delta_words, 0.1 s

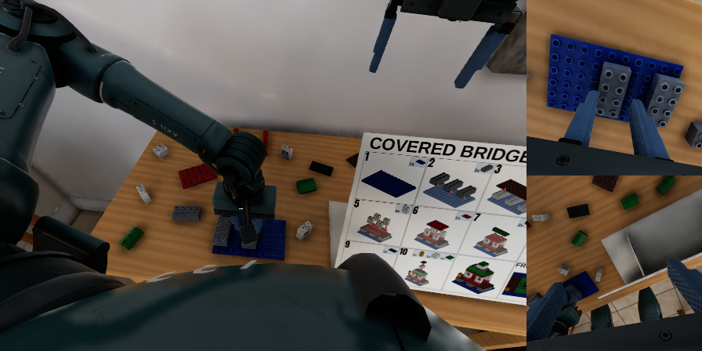R 230 171 346, -1 100 0, 93 1 -37, 110. L -33 462 244, 0 100 1, -100 0 10, 34. Base. Head 22 50. Camera 517, 0 77 64, 100 0 0

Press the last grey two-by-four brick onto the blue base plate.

R right 0 L left 40 up 20 away 15 ccw 2 open 35 B500500500 E500500
